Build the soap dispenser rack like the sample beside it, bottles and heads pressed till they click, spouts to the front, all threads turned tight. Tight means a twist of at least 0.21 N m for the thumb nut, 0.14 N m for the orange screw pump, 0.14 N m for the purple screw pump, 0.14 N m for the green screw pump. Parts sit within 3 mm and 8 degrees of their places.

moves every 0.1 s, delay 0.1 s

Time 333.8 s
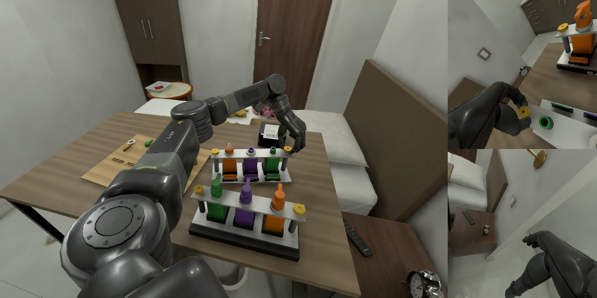C538 R619548212499600500582500558096t515488623i521606624m504606625r487607622l472604602e571511125 L554602383500600500422500563022t515473625i524436625m507435625r490458557l478459552e474558357 E554537

L499499500500449499500t500502500i500498500m500498500
L500499500500452499500t500503501i500498500m500498500
L501499499500455499500t500503500i500498500m500498500
L501499499501457499500
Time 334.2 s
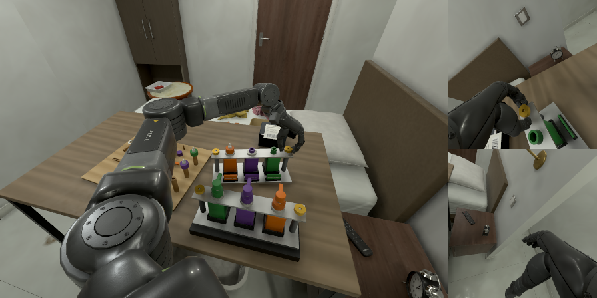C538 R619548212500600500582500558096t515488623i521606624m504606625r487607622l472604602e572511125 L554603383499600500400499498027t515474624i524433625m507432626r490458557l478459552e459556357 E554537

L501499499501457499500r500500502l500501502
L500499500500456500500r500500504l500501503
L500499500500453500500m499500500r500501503
L501499500500450500500r500503504l501502503
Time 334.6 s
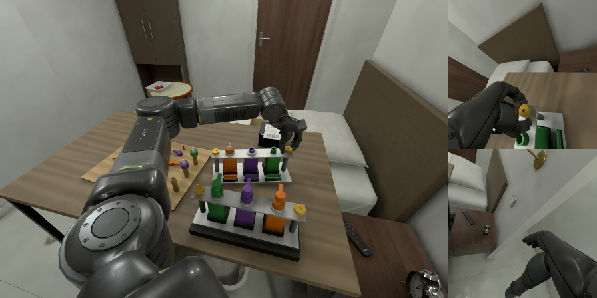C538 R619548213500600500582500558096t515488623i521606624m504606625r487607622l472604602e571511125 L554603383499600500419499441030t515476624i524431625m507430626r490458559l478460554e456554357 E554537

L502499500500448500500r500502504l501502503
L501499500500447500500r500502503l501501503
L500499500500446500500r500500502e546500499
L500500500500447501500t500495500i500505500m500506500r500499502l500499502
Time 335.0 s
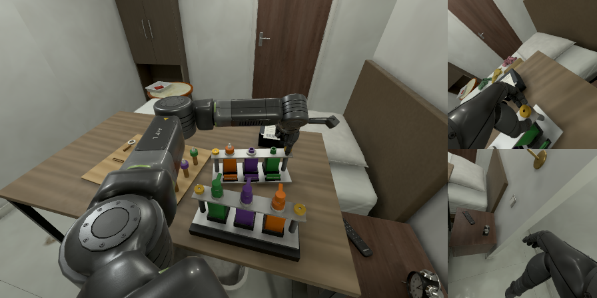C538 R619548213500600500582500558096t515488623i521606624m504606625r487607622l472604602e571511125 L554602383500600500477500403030t515476624i524431625m506430626r490460564l479462557e469555358 E554537

L500500500500448501500r500499502e549500494
L500501499500470501500i500506500m500506500
L500499500500510501500t500501500i500501500m500506500
L499499500500542500500t501498499i499503499m500503498
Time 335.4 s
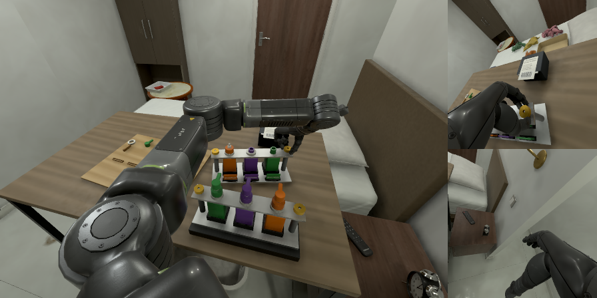C538 R619548212499600500582501558096t515488623i521606624m504606625r487607622l472604602e571511125 L554602383500600500540500408023t515472624i524435626m506435626r490460566l479461559e485554356 E554537

L498499499500555500500t501494499i499504499m500503498r500500498l500500498e450497505
L499499499499556500500t500494499i500502499m500501498r500500497
L500499499499557500500r500500497l501500497
L500499499500554500500i499504499m500502499r500500497
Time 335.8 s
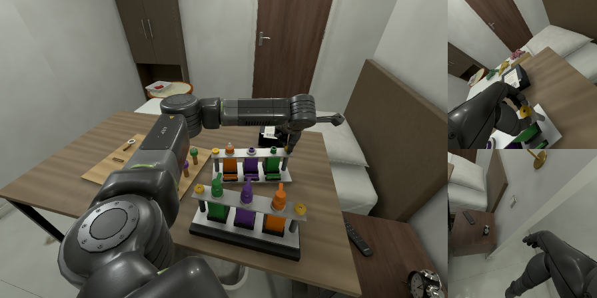C538 R619547212500600500582500558096t515488623i521606624m504606625r487607622l472604602e571511125 L554602383499600500474500403021t516472624i524435626m506436625r490460564l478461558e468554358 E554537

L500499499500551499500t499495499m500503499r500500497l501499498e471499497
L500499499499548499500i499505499m500504499r500500497l500500498
L500499499499545499500t499495499l500500498
L500499499499543499500r500499498l500499498
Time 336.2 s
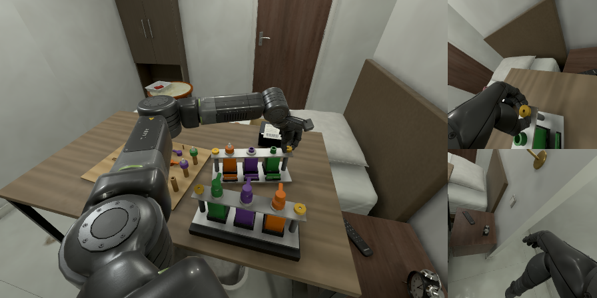C538 R619547212500600500582500558096t515488623i521606624m504606625r487607622l472604602e571511125 L554602383499600500416499445021t515471624i524435626m506435625r490460561l479460555e456554357 E554537

L500499499499544500500r500499498
L500499499500545500500t500495499l500499499
L500499499500546500500t500496499i499503499m500503499
L499499499500549500500t500499500i500501500m500501500
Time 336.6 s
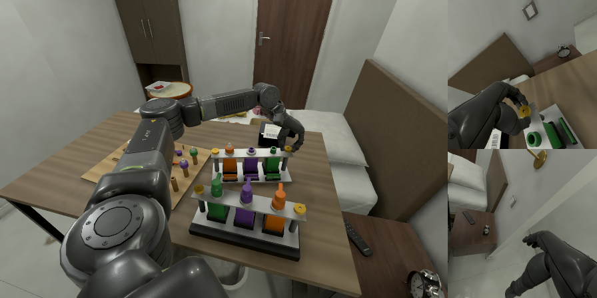C538 R619547212500600500582500558096t515488623i521606624m504606625r487607622l472604602e571511125 L554602383499600500400499504021t514471624i524435626m506436625r490459558l479459553e459556357 E554537

L499499499499550500500t500501500i500499500m500499500r500500501l500500501
L500499499499534499500t500501500i500499500m500499500
L500499499500514499500t500502500i500498500m500498500
Lt500502500i500497500m500497500
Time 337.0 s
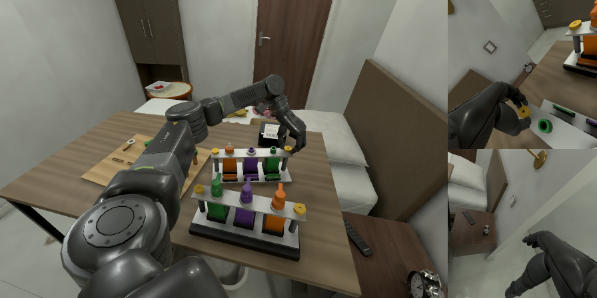C538 R619548212500600500582500558096t515488623i521606624m504606625r487607622l472604602e571511125 L554602383500600499421500561024t515473625i524435626m506434626r490459559l478459554e474559357 E554537

Lt500503500i500497500m500497500
Lt500502500i500497500m500498500r500500501l500501501
L500499500500488501500r500501503l500500502
L500499500501467501500r500501505l500500502
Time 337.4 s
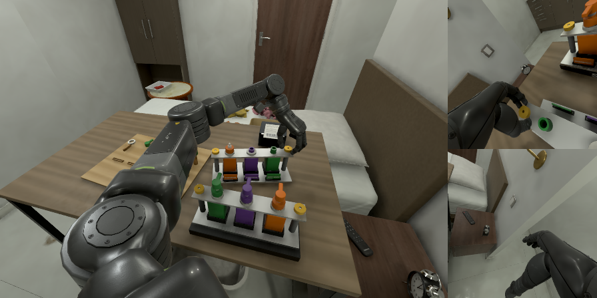C538 R619547212500600500582500558096t515488623i521606624m504606625r487607622l472604602e571511125 L554602383500600500422501563030t515476624i524431626m506431626r490459560l478459554e475559357 E554537

L498499500501453500500l500500502
L498499499500451499500i500501500
L499499499500454499500m501500500r500500502l500500502
L501499499500456499500
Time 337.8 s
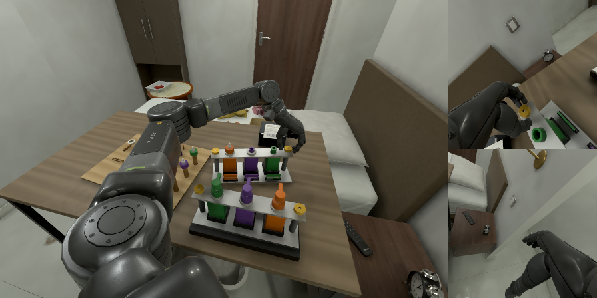C538 R619547212500600500582500558096t515488623i521606624m504606625r487607622l472604602e571511125 L554602383499600500401499513031t515476624i524430626m506431626r490460564l478460557e461558357 E554537

L501499499500457499500l501501503
L501499500500456500500
L501499500500453500500
L501500500500451500500
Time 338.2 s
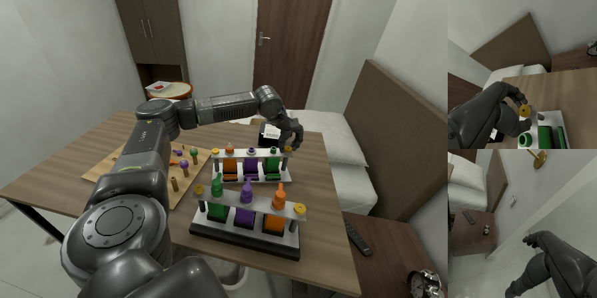C538 R619547212500600500582500558096t515488623i521606624m504606625r487607622l472604602e571511125 L554602383500600500412500453030t515476624i524431626m507431626r490460566l479460560e455556357 E554537

L501499500500448500500
L501499500500445500500e538501502
L501499500500444500500
L500499501500444500500t500496500i500504500m500505500e550500498
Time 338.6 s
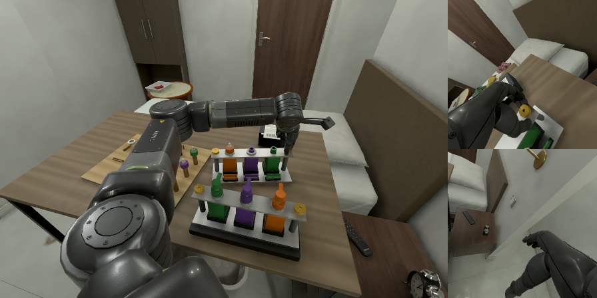C538 R619548212500600500582500558096t515488623i521606624m504606625r487607622l472604602e571511125 L554602383500600500465500406030t515476624i524431626m507431626r490460566l479461560e466557358 E554537

L499500500500443501500t500495500i500506500m500506500
L499499500500453501500t500495500i500506500m500506500e544496494
L500500499500491501500t501500500i500506500e510490499
L499500500500531501500t501497499i499503499m500503498l500500499
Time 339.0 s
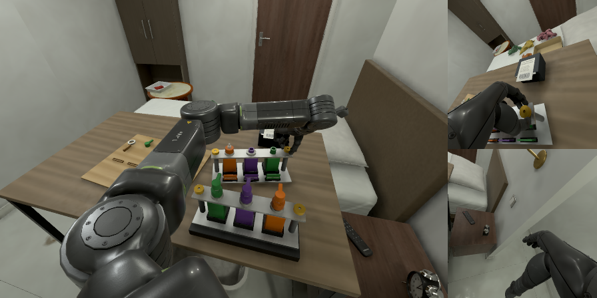C538 R619548212500600500582500558096t515488623i521606624m504606625r487607622l472604602e571511125 L554602383501600500538500408023t514473625i524435626m507435626r490460566l479461560e484557356 E554537

L498500499499552501500t501492498i499503498m500505497r500500498l500500497
L498499499499556500500t500492498r500500497
L499499499500556500500t499492498i499504499
L499499499500556500500t498493498r500500497l501500498
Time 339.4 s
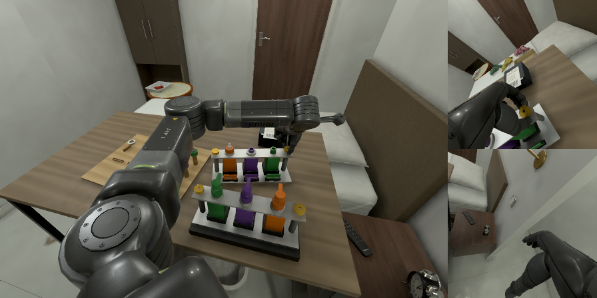C538 R619548212500600500582500558096t515488623i521606624m504606625r487607622l472604602e571511125 L554603383500600500482500402021t517472624i524436625m507436625r490460564l479460557e470555358 E554537

L499498499500553500500r500500497l501499498
L499499500499549499500m499506499l500500498
L499499500499547499500t498494499r500500497l500500498
L499498500500544499500
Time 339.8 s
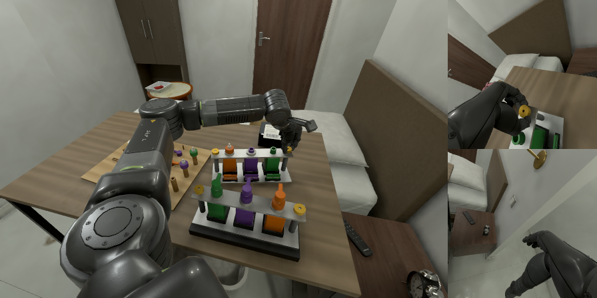C538 R619548212500600500582500558096t515488623i521606624m504606625r487607622l472604602e571511125 L554603383499600500420499440020t516471624i524436626m506435626r491460561l479460555e457556357 E554537

L499499500500544500500m500506498r499499498l500499498
L500499500499544500500
L500499500499545500500e522503502
L499499500499548500500t498494499r500498499
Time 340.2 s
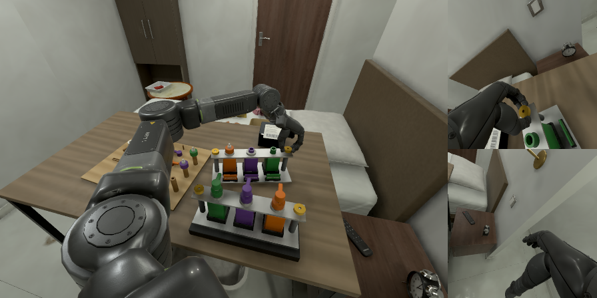C538 R619548212500600500582500558096t515488623i521606624m504606625r487607622l472604602e571511125 L554603383499600501400499497020t516471624i524436626m506436626r490460558l478459553e458558357 E554537

L499499500500552500500t498494498r500499499
L500499500500528499500t499497499i500502499m500503499
L500499500500486499500t501500500i500499500m500501500r500501501
L498498500500458500500t501500500m500498500
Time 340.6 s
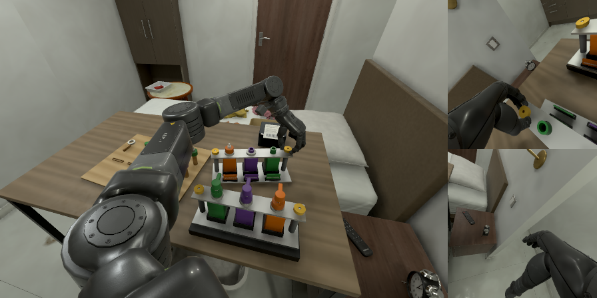C538 R619548212500600500582500558096t515488623i521606624m504606625r487607622l472604602e571511125 L554603383500600500416500554021t515472624i524437625m506436626r490459558l478459553e471559358 E554537

L498499500500453500500t500501500i500498500m500498500e463491498
L499499500500454499500t500502500i500498500m500498500
L500499500500455499500t500504500i499497500m500498500
L501499499500456500500t500503500i499497500m500497500
